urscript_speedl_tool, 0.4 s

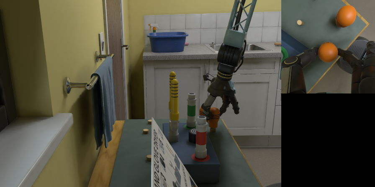R 308 476 1223, -13 97 21, 84 0 55, 45, tips 0 -36 175, 30 110 169, 0 32 178, -30 110 168. Camera 577, -1 29 96, 100 3 0

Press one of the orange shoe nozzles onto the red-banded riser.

speedl(in_tool([-0.089, -0.138, -0.139, 0.13, -0.03, -0.54]), a=5)
rq_move(205)
set_thumb([0.000, 0.000, 0.000])
set_index([0.000, -0.015, 0.011])
set_middle([0.000, 0.000, 0.000])
set_ring([0.000, -0.003, 0.001])
